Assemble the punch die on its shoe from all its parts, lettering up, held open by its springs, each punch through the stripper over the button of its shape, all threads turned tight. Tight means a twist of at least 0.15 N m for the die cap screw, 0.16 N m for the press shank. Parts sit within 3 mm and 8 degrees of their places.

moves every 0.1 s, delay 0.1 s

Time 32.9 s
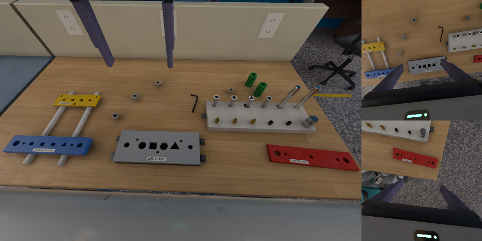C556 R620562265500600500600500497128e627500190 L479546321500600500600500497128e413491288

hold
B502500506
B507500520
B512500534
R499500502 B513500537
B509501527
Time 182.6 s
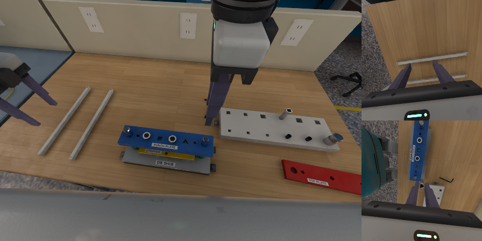C556 R515556293501600500514500599021e589498290 L391590317500600500513500599073e368524245

R472518487
R484527493
R493522497
R498513499
R500505500
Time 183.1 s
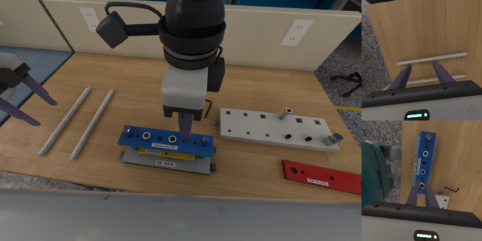C556 R506566289500600500515500599021e581501294 L391590317500600500513500599073e368524245

hold
hold
R501502501
R501505501
R500507501
R500509500
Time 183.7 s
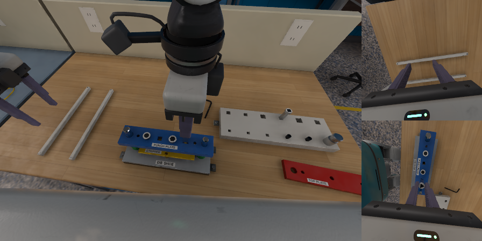C556 R506568289500600500515500599021e581502294 L391590317500600500513500599073e368524245

R500516500
R500523500e499508503
R500525500e499509503
R500523500e499511504
R500518500e499508503
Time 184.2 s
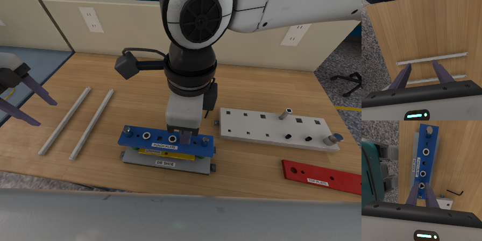C556 R506579289500600500515500599021e581507296 L391590317500600500513500599073e368524245

R500512500
R500506500
hold
hold
R500500500500500500511
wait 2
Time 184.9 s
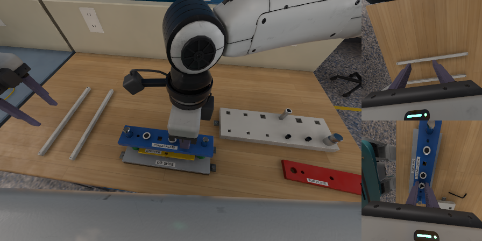C556 R506584290500600500515500599021e581509297 L391590317500600500513500599073e368524245

hold
hold
hold
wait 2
R500494500
R501486500500500500506
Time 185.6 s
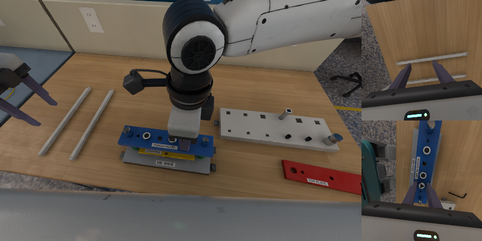C556 R506583289500600500515500599032e581508296 L391590317500600500513500599073e368524245

R505476502
R512471505
R526477510
R539487514
R548496517e545506482
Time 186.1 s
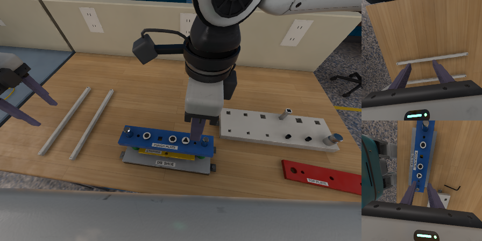C556 R517571294500600500515500599038e593505292 L391590317500600500513500599073e368524245

R553502519e547510478
R555507520e545514475
R555510520500499499500e542515473
R554511520
R554511520
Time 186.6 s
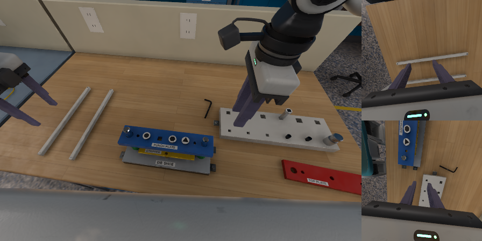C556 R547575305500600500514500599038e617513277 L391590317500600500513500599073e368524245

R554512520
R554512519
R554512519
R554512520e516509477
R553512520e513506479
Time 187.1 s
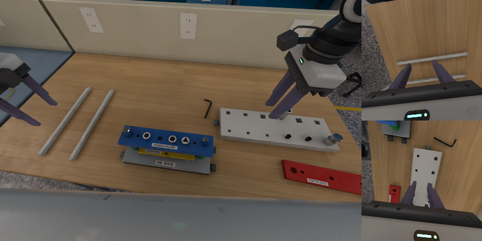C556 R577582316500600500514500599038e630521263 L391590317500600500513500599073e368524245

R550512518e509505484
R540516515
R527520510
R513519506
R504515502
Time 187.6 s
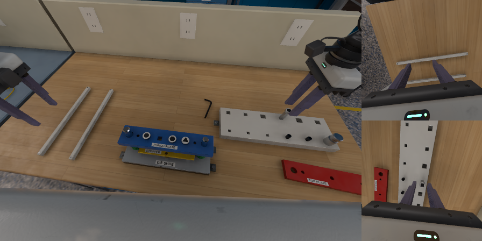C556 R596590322500600500514500599038e633524257 L391590317500600500513500599073e368524245

R500508500
R499503500
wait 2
R500500500500500500462
hold
R499499500
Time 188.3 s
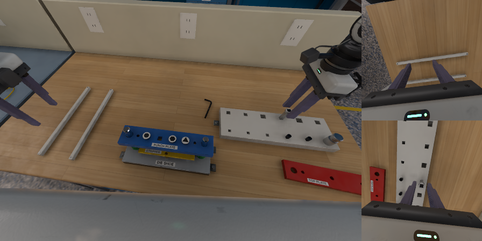C556 R596593323500600500514500599038e633525257 L391590317500600500513500599073e368524245

hold
hold
R500500500
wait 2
R500489500
R499478500
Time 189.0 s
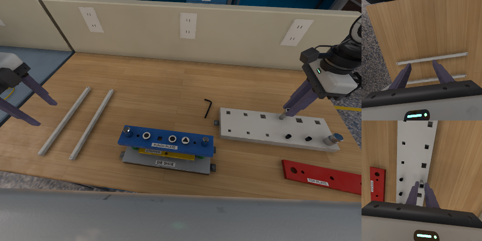C556 R596591323500600500514500599021e633524257 L391590317500600500513500599073e368524245

R492472498
R482471495
R466476490
R452481487e489487517
R445483485e486486521
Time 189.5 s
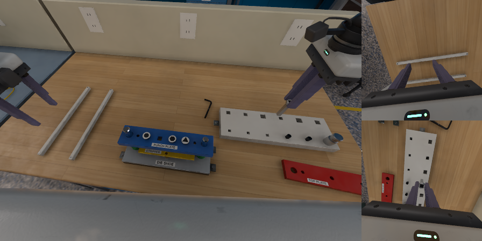C556 R585578319501600500514499599021e632521260 L391590317500600500513500599073e368524245

R442483484e482487525
R442483483e478485527
R442483484e474484528
R442485484e469482528
R441486484500499501500e465482528
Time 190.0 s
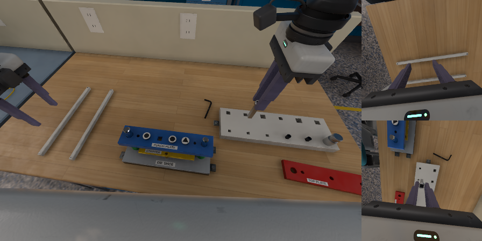C556 R550568309501600500514500599021e616510277 L391590317500600500513500599073e368524245

R441488484e461483527
R441490484e455484526
R440491484e452484523
R440493483e450485519
R441494483e447487515
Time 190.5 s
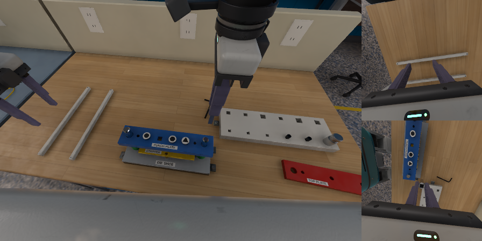C556 R517563300501600500513500599021e591501291 L391590317500600500513500599073e368524245

R442493484e446488511
R446494485e449490507
R452497487e455494503
R468506491e470500502
R484515495e486505503
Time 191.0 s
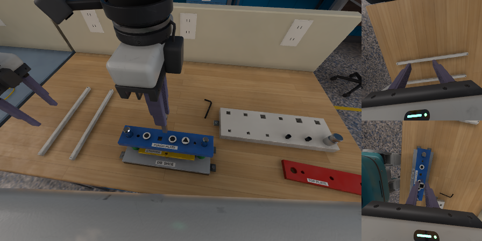C556 R490562292501600500513499599021e565497294 L391590317500600500513500599073e368524245

R495515499
R499510500
R500505500
hold
hold
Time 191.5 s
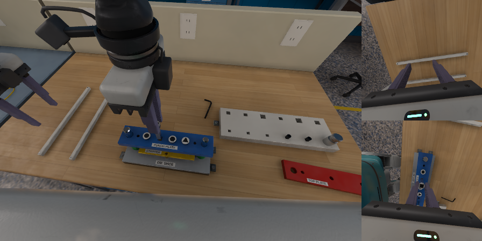C556 R489567292500600500513500599021e563499295 L391590317500600500513500599073e368524245

hold
R500502500
R500505500
R500507500
R500509501
R500516500
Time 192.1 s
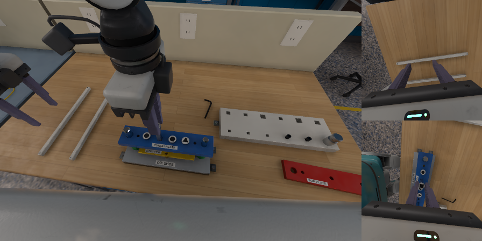C556 R489570292500600500513500599021e563501296 L391590317500600500513500599073e368524245

R500523500
R500526500
R500524500
R500518500
R500511500e499503501
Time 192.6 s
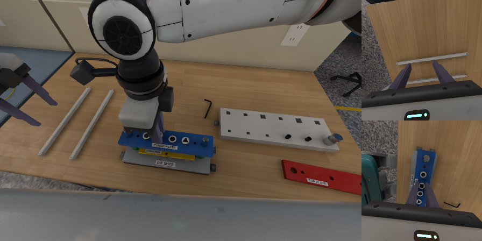C556 R489582292500600500513500599021e563506298 L391590317500600500513500599073e368524245

R500505500e499498499
Re499498499
hold
hold
R500501500500500500511
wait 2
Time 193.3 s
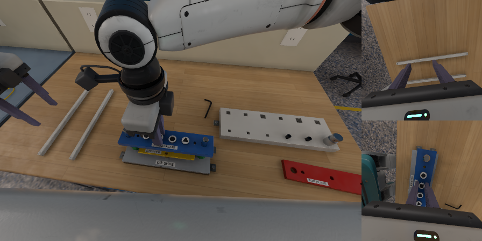C556 R488583292500600501513499599021e563506298 L391590317500600500513500599073e368524245

hold
hold
hold
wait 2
R500493500
R502485500500500500540
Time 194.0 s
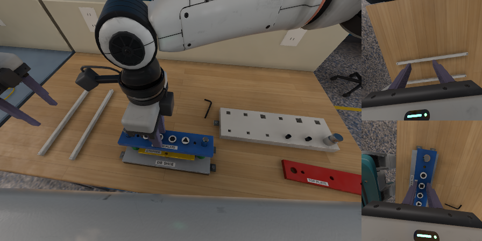C556 R488583292500600500513500599032e563506298 L391590317500600500513500599073e368524245

R512480501500500500540
R523479501500500500540
R538482501500501500540
R551486501499501500540
R557489500499501500500e557498485
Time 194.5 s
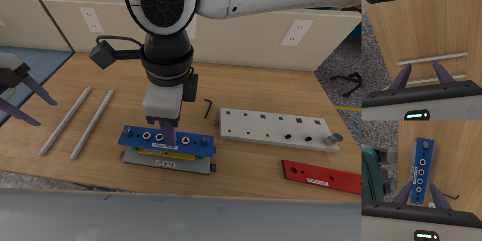C556 R505573292500600500514500599072e580503295 L391590317500600500513500599073e368524245

R559493499e556500480
R559500497500501499500e556507477
R559507494e555513473
R558513493499501499500e553516468
R557516492499502499500e550518463
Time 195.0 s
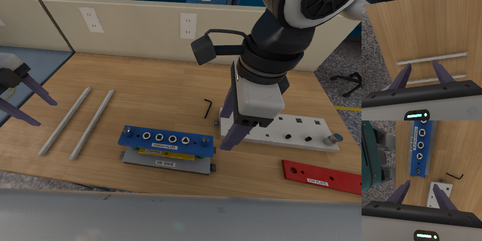C556 R534573291499600500515500599080e606505284 L391590317500600500513500599073e368524245

R557517491e547522458
R557518491500501499500e544522451
R556518490500501499500
R556517488
R556517487500501499500
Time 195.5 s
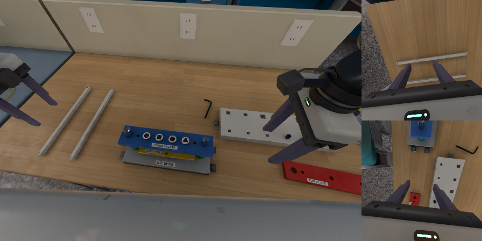C556 R568583285499600500518500598080e636521251 L391590317500600500513500599073e368524245

R555517486
R555517484500501499500
R555517483499502499500
R555517483
R553517484500501499500e492516446
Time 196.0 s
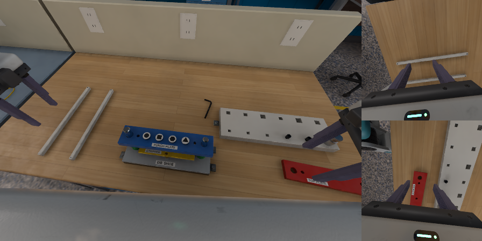C556 R598593276499600500520501598080e641532214 L391590317500600500513500599073e368524245

R547518485
R538518488500501499500
R523517493
R510515498
R503509501
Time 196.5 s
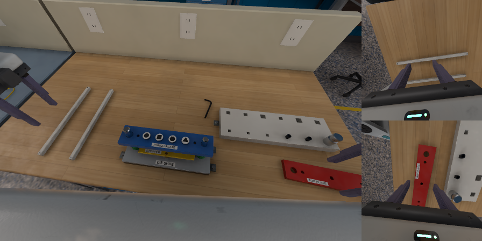C556 R615602271499600500521500598080e637535199 L391590317500600500513500599073e368524245

hold
hold
hold
R500505500
R500510499
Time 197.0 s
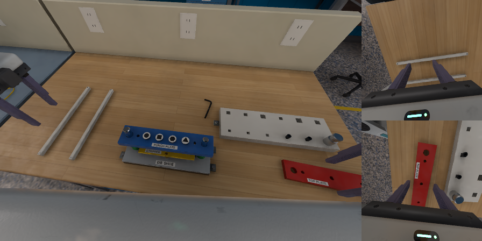C556 R615604271500600500521500598080e637535199 L391590317500600500513500599073e368524245

R500511499
R500511500
R500507500
hold
hold
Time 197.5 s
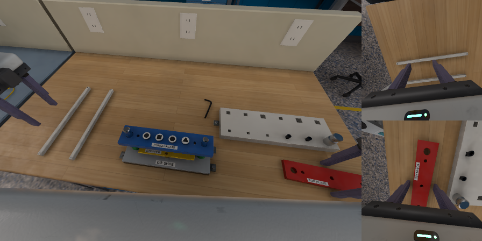C556 R615608271500600500521500598080e637534200 L391590317500600500513500599073e368524245

R500500500500500500460
R500500500500500500460
R500500500500500500460
R500500500500500500460
R500500500500500500460
R500500500500500500490
R500500500500500500490
R500500500500500500490
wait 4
R499492501e500504500
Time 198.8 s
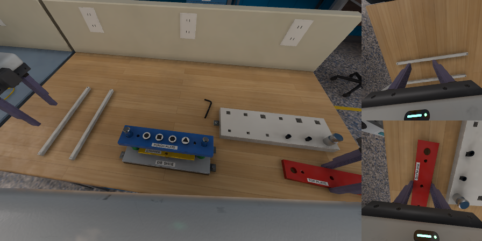C556 R615608271500600500521500598058e637534200 L391590317500600500513500599073e368524245

R496484502
R483476506
R469470511 L500500500
R458469516500499500500
R452470518500498500500
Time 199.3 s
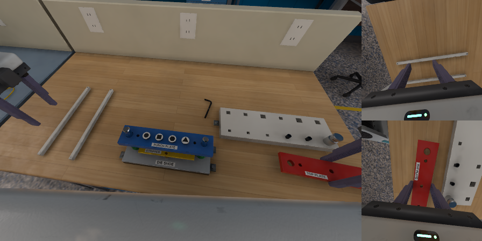C556 R606597274500600500521500598058e639534205 L391589317500600500513500599073e368524245

R449470518
R448470517
R447470515500498501500e492475564
R447470514e486471562
R446471513e478469561
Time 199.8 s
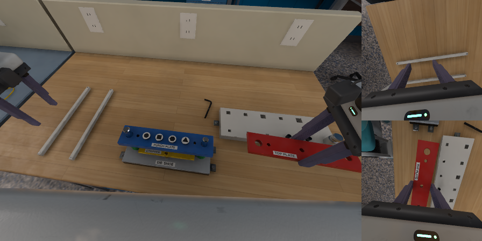C556 R574579284501600499518500598058e638521245 L391590317500600500513500599073e368524245

R444474512500499501500e471470559
R443478512e464471556
R441483511501499501500e458474552
R439489509e453476547
R437493508500499501500e448480543
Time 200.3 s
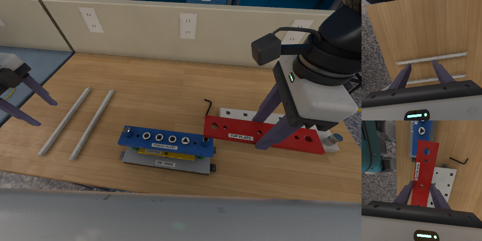C556 R543569289501600500517500599058e616506276 L391590317500600500513500599073e368524245

R437495507500498501500e444484538
R437495506e444487531
R437495504500499502500e443488524
R438496502500499502500e443491519
R443497501e446494513
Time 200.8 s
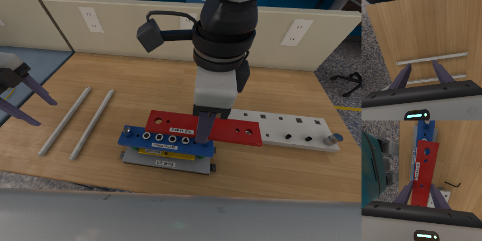C556 R509568291501600499514501599058e584499292 L391590317500600500513500599073e368524245

R450499501501499501500e453497508
R466506502e469503506
R482514502e485507505
R494514502e496506503
R499509501e500503501
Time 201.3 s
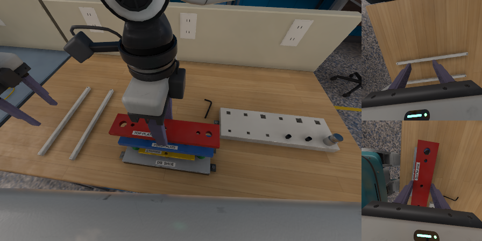C556 R493572291500600500514500599058e568499295 L391590317500600500513500599073e368524245

R499504501e501501501
hold
hold
hold
R500500500
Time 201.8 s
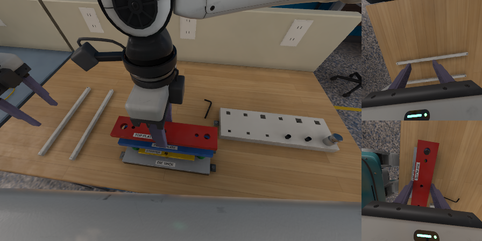C556 R493574291500600500514500599058e568501296 L391590317500600500513500599073e368524245

R500502500
R500504500
R500506500
R500509500
R500511500
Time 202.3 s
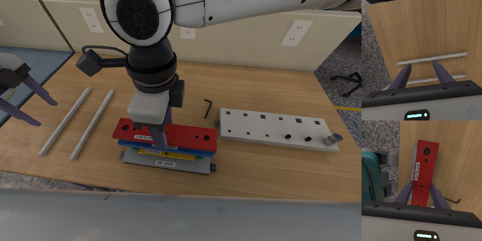C556 R493578291500600500514500599058e568502296 L391590317500600500513500599073e368524245

R500510500
R500507500
R500503500
R500500500
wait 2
R500501500500500500515
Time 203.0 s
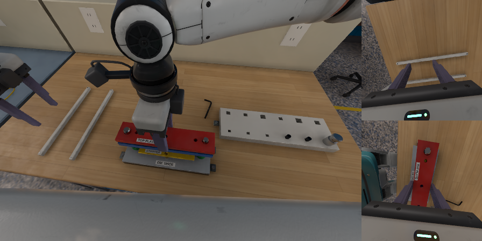C556 R493582291500600500514500599058e568504297 L391590317500600500513500599073e368524245

hold
hold
hold
hold
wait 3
R500493500
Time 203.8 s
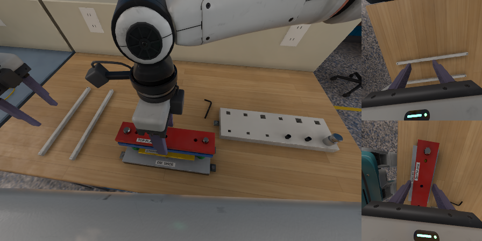C556 R493582291500600500514500599073e567505297 L391590317500600500513500599073e368524245

R502485500
R509480501e511489495
R519480502500500500460e520489493
R535485504500500500460e536494492
R549492506500500500460e549501490
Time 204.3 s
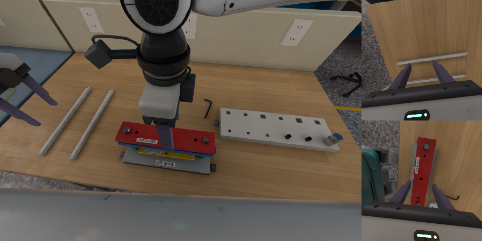C556 R502572292500600500514500599073e578500294 L391590317500600500513500599073e368524245

R557497507e555505485
R559501507499500499461e556508480
R559505507
R559509506
R559513506
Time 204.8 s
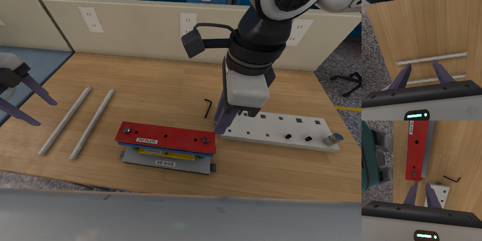C556 R534574296499600500513501599028e609506283 L391590317500600500513500599073e368524245

R557517507e545518466
R556520507
R556520507
R556521506
R556521507501500499500
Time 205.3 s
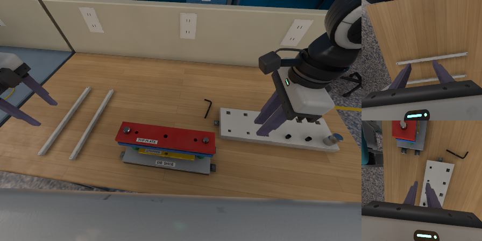C556 R565584300499600499513501599028e630518262 L391590317500600500513500599073e368524245

R556520507
R553520506
R542522505
R529524504
R515521502
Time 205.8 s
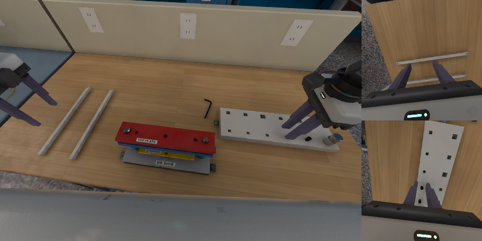C556 R591597303499600500513500599028e638526245 L391590317500600500513500599073e368524245

R505516501
R500509501e500499500
Re499497502
hold
hold
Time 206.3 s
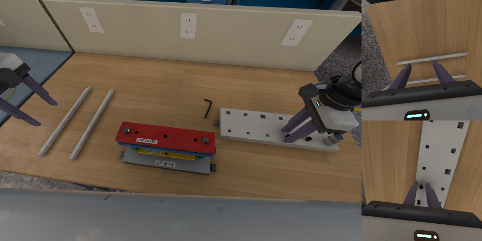C556 R592601303500600500513500599028e638527245 L391590317500600500513500599073e368524245

R500500500500500500472
hold
hold
hold
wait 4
R500489499
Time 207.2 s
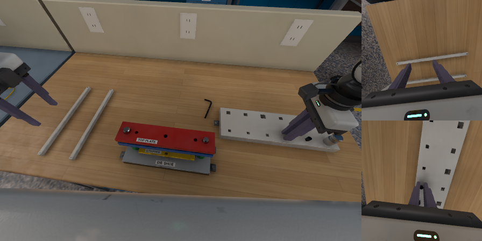C556 R592601303500600500513500599012e638527245 L391590317500600500513500599073e368524245

R498478499
R492471499500497500500
R482469497499494500500
R466470494499490500500
R452474491500485500500e488483529
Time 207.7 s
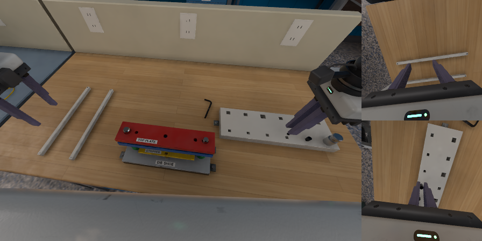C556 R583586302500600500504500600012e637523249 L391590317500600500513500599073e368524245

R446476489500483500500e482478535
R445476489500483500500
R444477489499482501500
R442478489499482501500
R442480489500482501500
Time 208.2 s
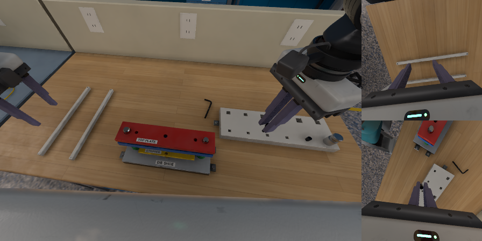C556 R553573295501600500471500596012e623510270 L391590317500600500513500599073e368524245

R442481489500482501500e458477535
R441482489499482501500e453476532
R441484490500482501500
R445489490500483501500
R452496491500485502500
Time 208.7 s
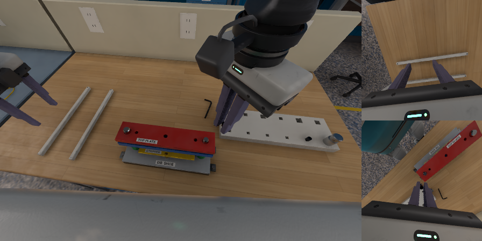C556 R524565290501600500443501582012e601500285 L391590317500600500513500599073e368524245

R468507494500490502500
R483516497500495501500e485503507
R494516499
R499510500
R500505501
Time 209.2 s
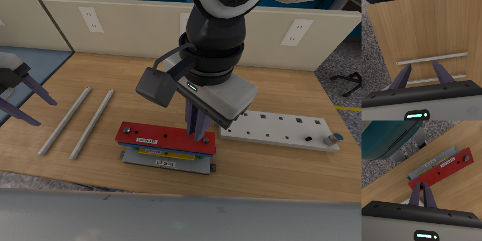C556 R512570287500600500433500574012e586500292 L391590317500600500513500599073e368524245

hold
R500500500
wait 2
R500502501
R500504502
R500506501
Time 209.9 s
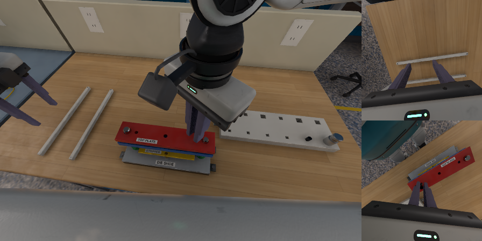C556 R512571287500600500433500574012e586501292 L391590317500600500513500599073e368524245

R500507500
R500509500
R500511500
R501510500
R501508500
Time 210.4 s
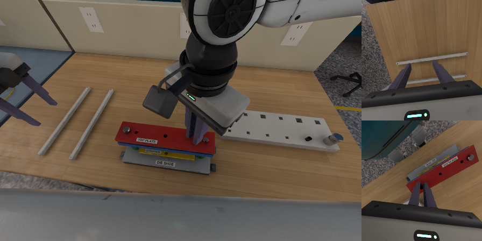C556 R512576288500600500433500574012e586504293 L391590317500600500513500599073e368524245

R500505500
hold
hold
R499500502500523500505
R499500503500547500500e498488496
